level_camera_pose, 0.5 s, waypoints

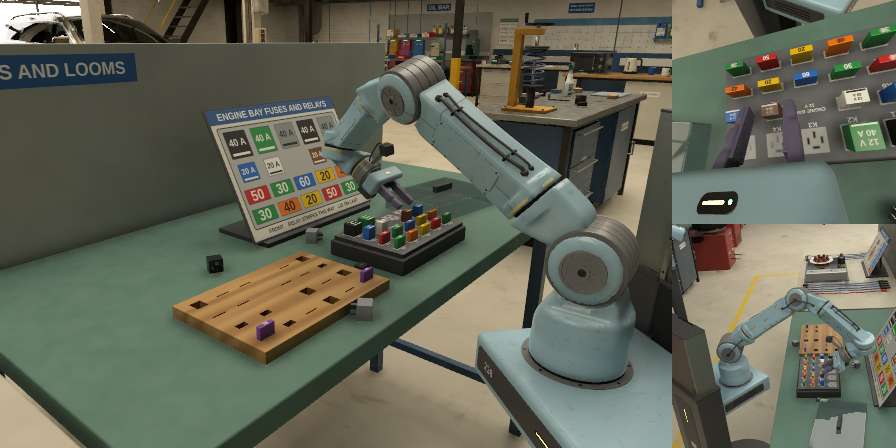R 138 340 1132, 65 55 -52, -62 0 -78, 35. Base. Camera 429, 0 33 95, 100 0 0
R534585533565555448438500422035 B500500500

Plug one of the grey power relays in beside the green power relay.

R527579507556576469452500412035
